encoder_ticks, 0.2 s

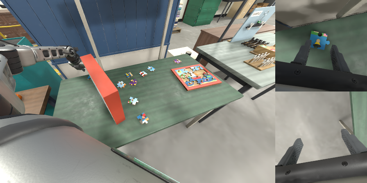R joints 106 76 -89 111 -80 104 -94, 372 -358 320, 0 0 -100, 77 64 0, 88. L joints 76 71 -103 54 -77 43 -1, 481 630 94, 37 13 -92, 33 -94 0, 44. Torso joints 478. Base. Head 24 51. Camera 109 31 545, 58 26 -78, 41 -91 0
3249,2918,1040,3315,1134,3231,982,88,2910,2855,876,2658,1170,2539,2042,44,478,0,0,2048,2322,2628

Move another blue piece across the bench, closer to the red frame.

3249,2918,1039,3316,1133,3231,981,88,2867,2829,868,2631,1175,2485,2090,44,478,0,0,2048,2322,2628
